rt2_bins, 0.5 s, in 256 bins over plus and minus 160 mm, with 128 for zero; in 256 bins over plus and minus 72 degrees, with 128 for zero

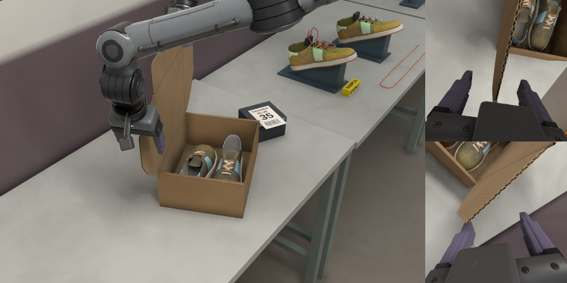R 579 -183 281, 20 51 -84, 62 60 51, 75. L 616 271 270, -6 -34 -94, -98 18 0, 75. Base. Camera 437 1156 930, 2 -81 -59, -100 -2 0

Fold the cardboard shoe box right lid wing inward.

0 128 128 128 128 128 128 213 128 128 128 128 128 128 189 128 128 128
